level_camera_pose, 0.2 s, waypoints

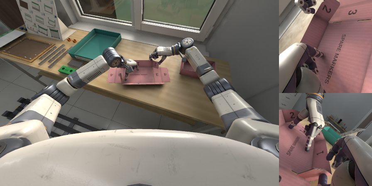R 94 468 521, -53 85 2, -85 -53 2, 18, tips 17 24 106, 17 69 107, 6 44 74, -10 40 66, -21 39 60. L -52 505 445, -1 100 1, -66 0 -75, 74, tips 15 14 122, 16 -106 124, 6 -43 75, -10 -40 66, -22 -39 59. Base. Head 0 60. Camera 516, 0 87 50, 100 0 0
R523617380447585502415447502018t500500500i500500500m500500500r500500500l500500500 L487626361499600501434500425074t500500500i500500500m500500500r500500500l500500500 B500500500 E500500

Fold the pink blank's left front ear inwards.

R516617380447585501415447502017t500501500i500499500m500500501 L487631361500600500434500425059t503489503i502500500r500500501l500500501
